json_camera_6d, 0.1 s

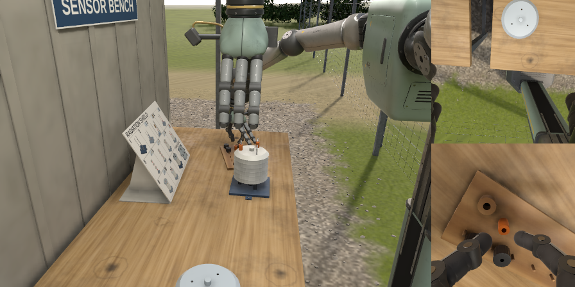R 97 -19 1628, 2 94 35, 71 23 -67, 22, tips 0 -21 145, 23 98 133, 0 19 146, -23 102 129. L 47 -67 600, 0 93 38, 15 -38 92, 126, tips 0 76 145, 23 -74 147, 0 -74 147, -23 -74 147. Base. Camera 660, 0 -93 -38
{"right": {"position": [0.097, -0.019, 1.628], "rotation": [0.709, -0.256, 0.657, 0.705, 0.234, -0.669], "gripper": 0.022, "thumb": [0.000, -0.021, 0.145], "index": [0.023, 0.098, 0.133], "middle": [0.000, 0.019, 0.146], "ring": [-0.023, 0.102, 0.129]}, "left": {"position": [0.047, -0.067, 0.600], "rotation": [-0.989, -0.053, 0.137, 0.147, -0.375, 0.915], "gripper": 0.126, "thumb": [0.000, 0.076, 0.145], "index": [0.023, -0.074, 0.147], "middle": [0.000, -0.074, 0.147], "ring": [-0.023, -0.074, 0.147]}, "base": [0.000, 0.000, 0.000]}

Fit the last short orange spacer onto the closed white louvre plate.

{"right": {"position": [0.098, -0.008, 1.631], "rotation": [0.709, -0.257, 0.657, 0.705, 0.233, -0.669], "gripper": 0.022, "thumb": [0.000, -0.020, 0.145], "index": [0.023, 0.102, 0.129], "middle": [0.000, 0.019, 0.146], "ring": [-0.023, 0.102, 0.129]}, "left": {"position": [0.047, -0.067, 0.600], "rotation": [-0.989, -0.052, 0.137, 0.147, -0.377, 0.915], "gripper": 0.126, "thumb": [0.000, 0.076, 0.145], "index": [0.023, -0.074, 0.147], "middle": [0.000, -0.074, 0.147], "ring": [-0.023, -0.074, 0.147]}, "base": [0.000, 0.000, 0.000]}
